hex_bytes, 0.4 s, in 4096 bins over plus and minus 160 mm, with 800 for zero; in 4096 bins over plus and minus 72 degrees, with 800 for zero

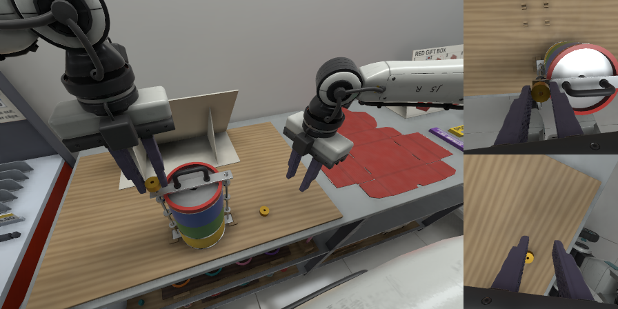R 171 392 300, 0 100 0, 53 0 -85, 36. L -148 284 213, 0 100 0, 93 0 37, 27. Base. Head -21 45. Camera 532, 0 71 71, 100 0 0

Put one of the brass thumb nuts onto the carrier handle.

800800800800800800B7D8017FD8978007FF7F7EB6800800800800800
